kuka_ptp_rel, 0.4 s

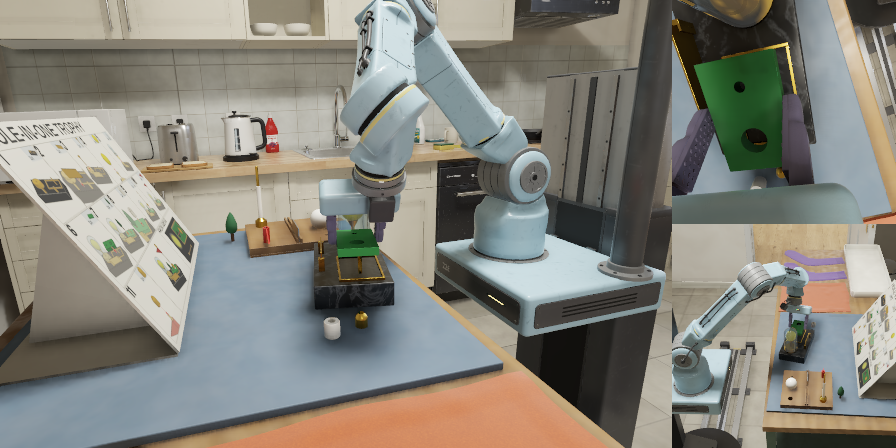R joints -2 41 51 100 -73 102 -40, 458 210 99, -10 -44 -89, -97 23 0, 55. Torso joints 493. Base. Camera 669 757 279, -26 -93 -27, -96 28 -4

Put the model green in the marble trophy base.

PTP_REL {A1 0.65, A2 2.43, A3 1.03, A4 2.15, A5 -1.30, A6 -2.45, A7 4.10}
GRIP(45.4)
